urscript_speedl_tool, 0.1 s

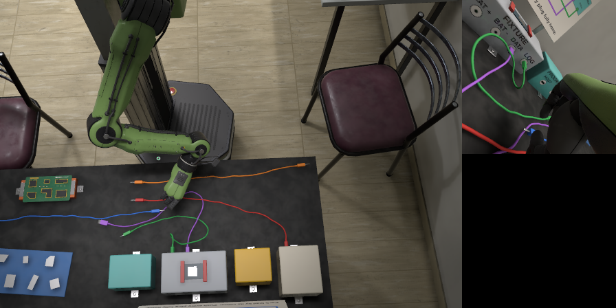R -225 1418 412, -43 89 -14, -26 -27 -93, 11, tips 18 29 106, 17 66 108, 7 44 74, -10 40 66. Base. Camera 1471, -2 93 37, 100 2 0

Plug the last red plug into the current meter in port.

speedl(in_tool([-0.145, 0.021, 0.061, -0.14, -0.49, -0.42]), a=5)
rq_move(225)
set_thumb([0.000, 0.000, 0.000])
set_index([0.000, 0.000, 0.000])
set_middle([0.000, 0.000, 0.000])
set_ring([0.000, 0.000, 0.000])
set_base([0.000, 0.000, 0.00])
